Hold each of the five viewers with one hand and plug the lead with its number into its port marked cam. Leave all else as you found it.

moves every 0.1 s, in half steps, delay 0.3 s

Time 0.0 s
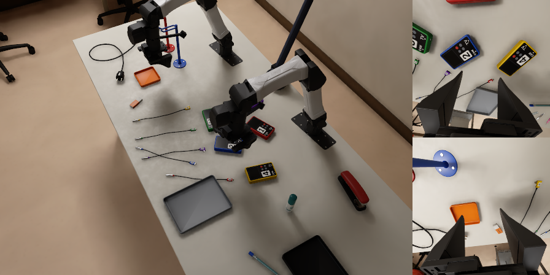C553 R452764555500600500558499418075 L530766449500600501558501418075

hold
L499502499504510502500
L495504494508524503500
L488508489515546508500
L482514484521564514500
L478518479523576520500
L473520476523580525460
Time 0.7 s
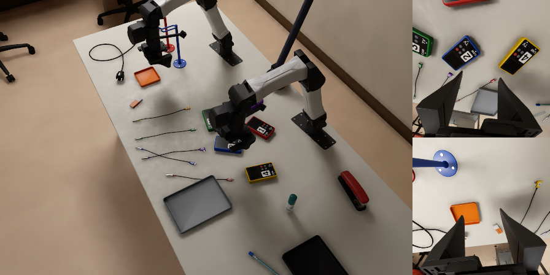C553 R452764555500600500558499418075 L529767448498600505545506411075

L467520473521580529460
L465520473519580534460
L459522472517578536471
L450524472515574540500
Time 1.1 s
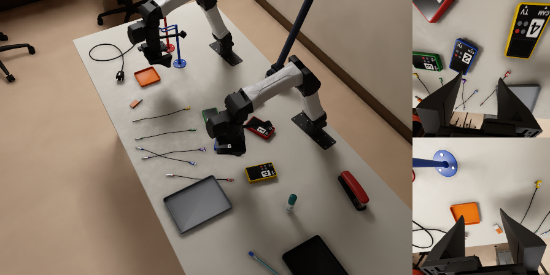C553 R452764555500600500558499418075 L524770444491597523494522403053

L441530473512574546500
L438536473509572551500
L445548477507560547500
L461558484504542534500
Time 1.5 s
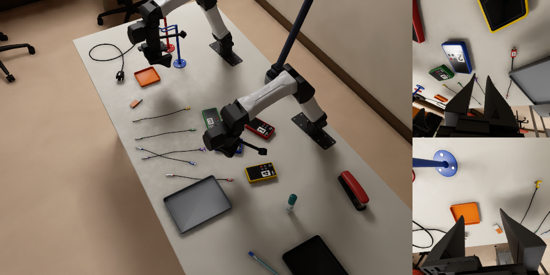C553 R452764555500600500558499418075 L515775439482590539443523421024

L478562490502524520500
L492554497501512510500
L497538500501504504500
L499520501
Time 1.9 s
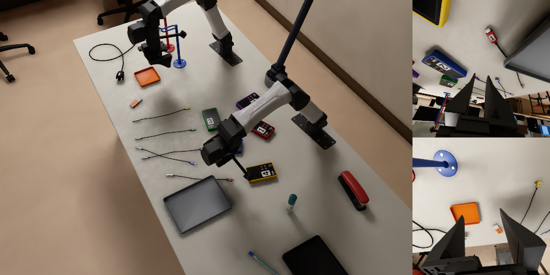C553 R452764555500600500558499418075 L508784436475584548418509443024

hold
hold
R502500496500498500500 L499498501
R510504475494488500500 L499478501
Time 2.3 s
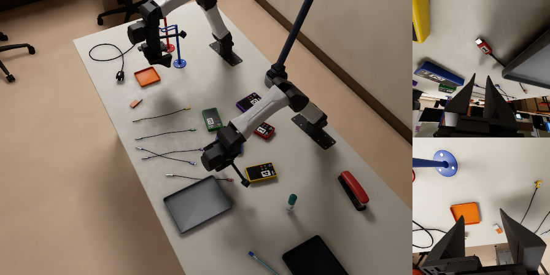C553 R452764555500600500558499418075 L507789435475584549417507444024

R520510450489474502500 L500454497500496500500
R536516417480456502500 L511444488496482490500
R551518395477444502500 L522448477490464480500
R567520386474438501500 L531476469485448471500
R581520387473436500500 L533502465483438469500
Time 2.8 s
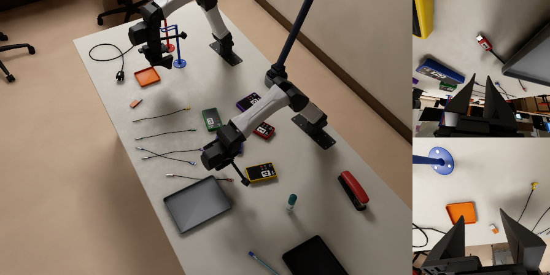C553 R454765549500600495566496425075 L507784435474584548418508443024

R593520392473436500500 L532520463482434474500
R598518396473436500500 L530526465481434476500
R604518401473436500500 L526522469483440481500
R607516409472438499500 L518516475485450486500
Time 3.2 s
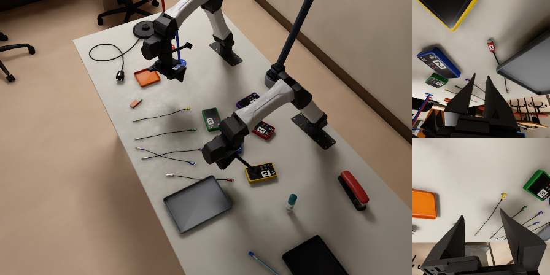C553 R467769528505598479590487458075 L513781430477592532444514418024

R613514420472438499500 L515512484489462491500
R616508428472438499500 L512508489493472495500
R621506434473438497500 L507502493496484498500
R628506439473440497500
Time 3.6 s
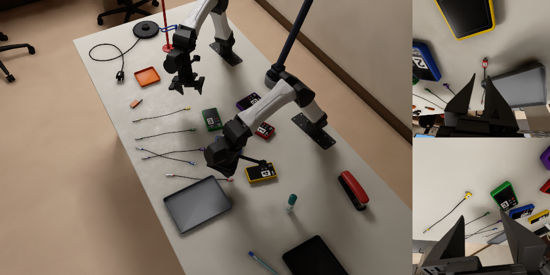C553 R486772510516593467599483500075 L517785424479597514479509403024

R633508448473440497500 L500498497
R637512458475442496500
R639516469475442496500
R637520479476444495500
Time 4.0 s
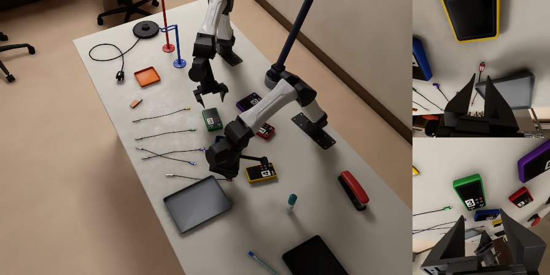C553 R509773497532586460590486541075 L518786423480597510487507401024

R618526488479452495500
R591528493485464495500
R554534497490480498500
R524538500496490498500
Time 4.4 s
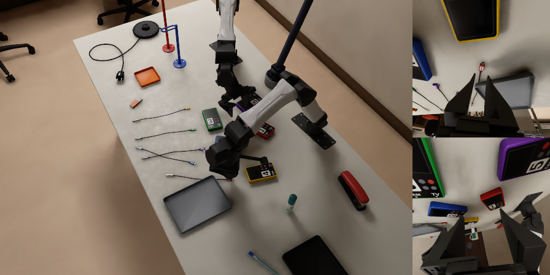C553 R535776491549579462569493572075 L518786423480597510487507401024

R506528500
hold
hold
hold
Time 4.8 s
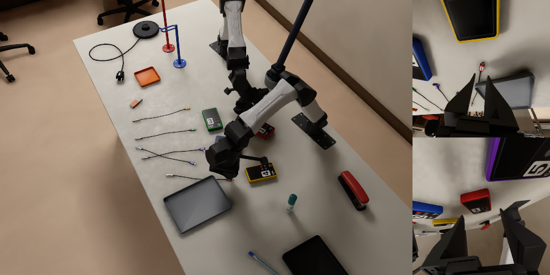C553 R543782491554576464559496580075 L518786423480597510487507401024

R503508492493498498500 L499514501499498499500
R502512485489498499500 L496530504
R501514486 L497536503
R500514492494500500500 L496534501
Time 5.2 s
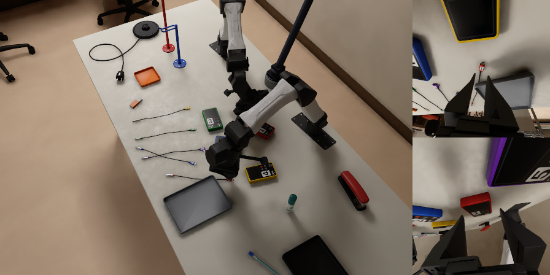C553 R543784491554575463559497581075 L518787424480597510488507401024

R500518497 L497528500
R500520497 L499524501
R500522497
R499520499
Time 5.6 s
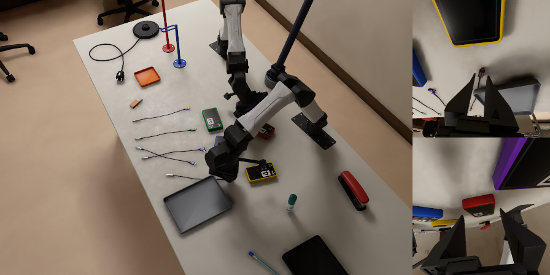C553 R544786489554574460559500581075 L518792424480598509488507401024

R500520500
R499516499
R499510499
hold
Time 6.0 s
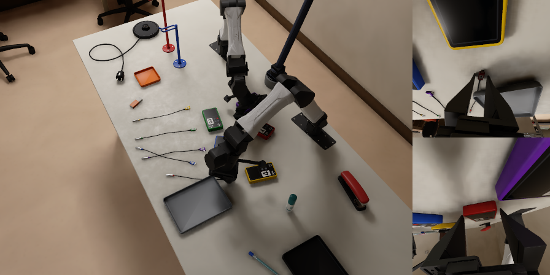C553 R544790489554574460559500581075 L518793424480598509488507401024

hold
R500504500500500500460
R500504500500500500460
R499502499500500500460
R499502499500500500490
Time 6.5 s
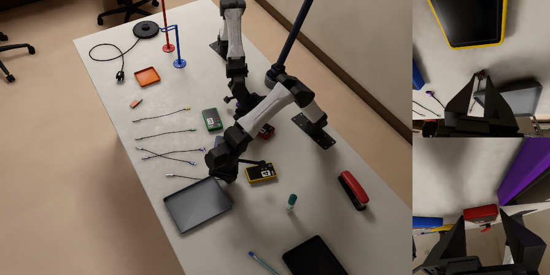C553 R544791489554574460559500581074 L518793424480598509488507401024

R500502500500498500490
R500502500500498500490
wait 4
L499504501
L499498501500500500476
L500498500
hold
hold
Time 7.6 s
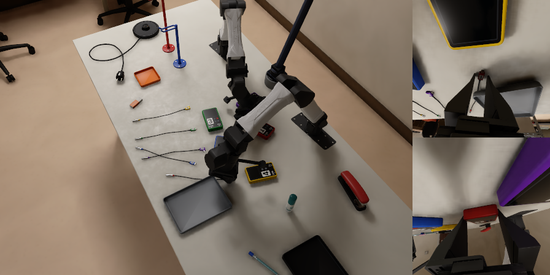C553 R543791489555574460559501581064 L518793424480598509488507401024

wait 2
L501492516499492499500
L505488533499484499500
L515488559497468497500
L527492578496454496500
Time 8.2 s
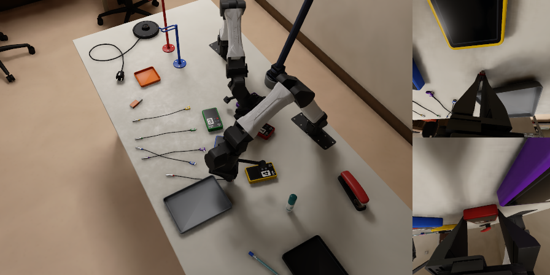C553 R543791489555574460559501581064 L518793425480598509489506401010

L552494585496448496500
L574494579496450496500
L588494571499462496500
L597494563500476497500
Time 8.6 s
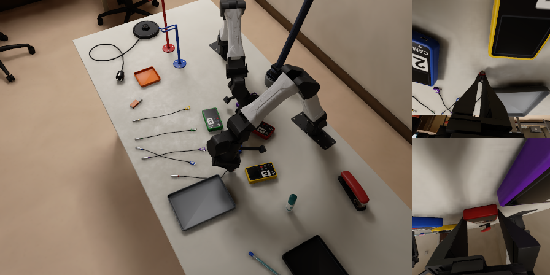C553 R544791489555574460559501581064 L522791437480598501515504401010

L603496555501494499500
L604498547501506499500
L587500537503512497500
L571502528503512497500
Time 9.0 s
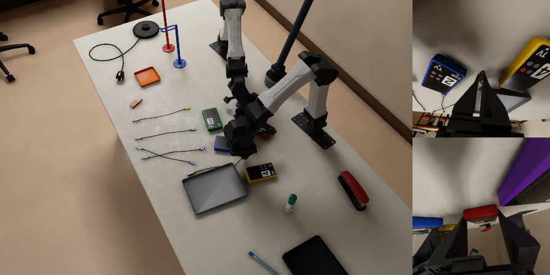C553 R543791489555574460559501581064 L539790448480598496531503405010

L553508520503508497500
L542512516503506497500
L528514513504504496500
L517512509
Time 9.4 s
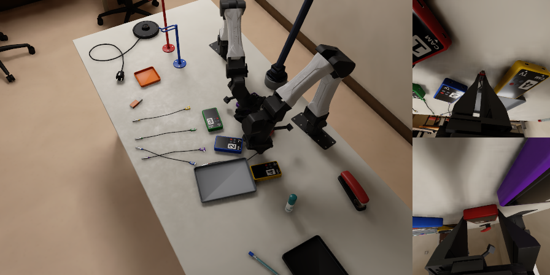C553 R543791489555574460559501581064 L552791453480598497525503403010

L511508506
L510504505503500497512
L508500506
L508498506
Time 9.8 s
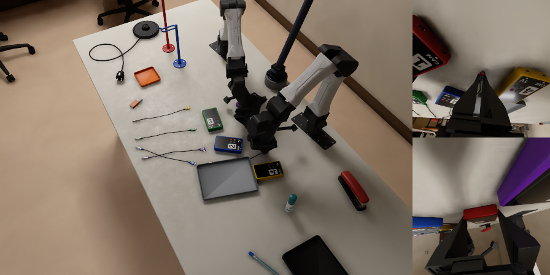C553 R543791489555574460559501581064 L554793454480598498524503403010

L504494504
L500494503
hold
hold
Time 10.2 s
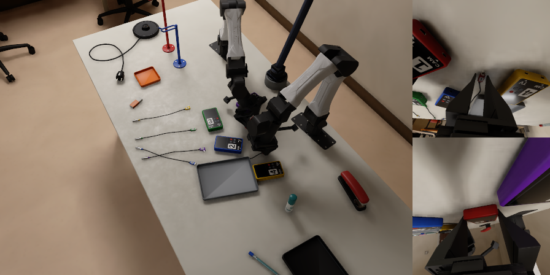C553 R543791489555574460559501581064 L555793455481598499524504403022

hold
L500498503
hold
hold
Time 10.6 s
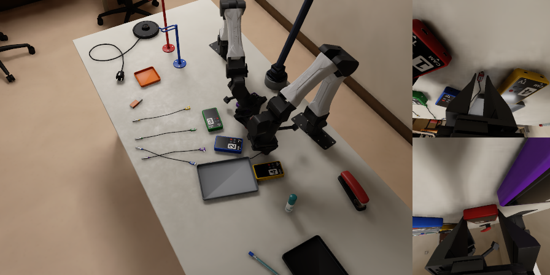C553 R543791489555574460559501581064 L555792455481598499524504403022

hold
hold
hold
hold
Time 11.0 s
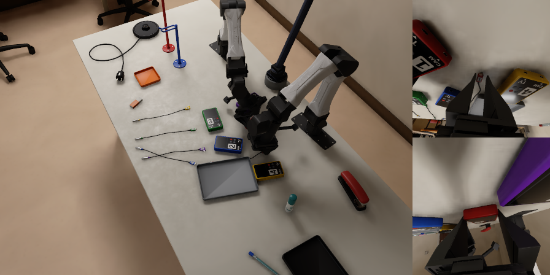C553 R543791489555574460559501581064 L555792455481598499524504403022

hold
hold
hold
hold
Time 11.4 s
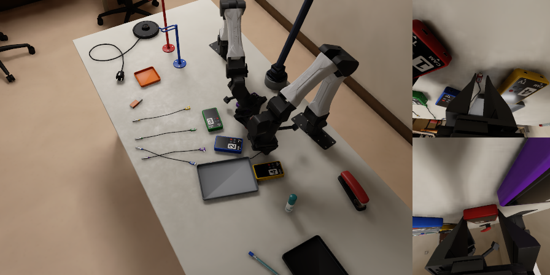C553 R543791489555574460559501581064 L555792455481598499524504403022

hold
hold
hold
L494474500
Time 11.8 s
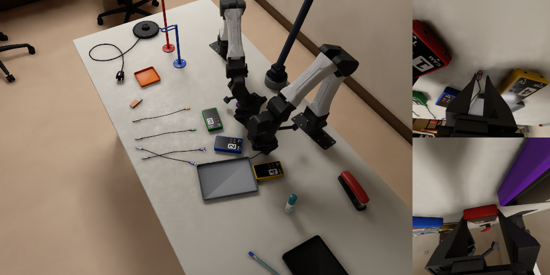C553 R543791489555574460559501581064 L555792455481598499524504403022

L486446494
L469424477501502507500
L453418459502502511500
L431434433500502518500
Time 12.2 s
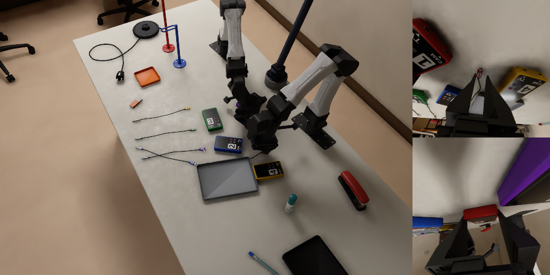C553 R543791489555574460559501581064 L554788454481598499524504403022

L418460409500504524512
L418484391497504527500
L421496377494506527500
L430510372493506525500
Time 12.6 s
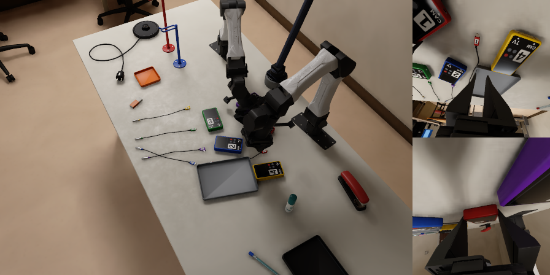C553 R543791489555574460559501581064 L542775443470596500522507403030

L442520372493506525500
L456530389493504522500
L469532412493504517500
L484538450495502510500
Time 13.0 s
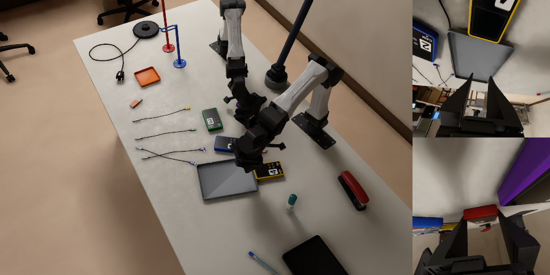C553 R543791489555574460559501581064 L529776420455589498518507402034

L491538478
L497528494
L499514499
hold
